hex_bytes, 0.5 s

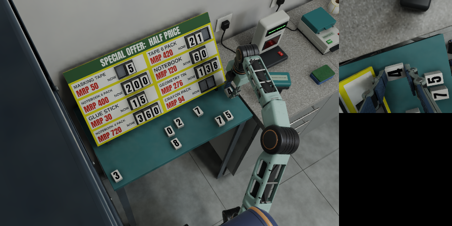R 288 1271 822, -4 100 8, 45 9 -89, 41. Base. Camera 1334, 1 87 48, 100 -2 0

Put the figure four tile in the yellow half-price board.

52972A690DFD7C6784C4D800800800
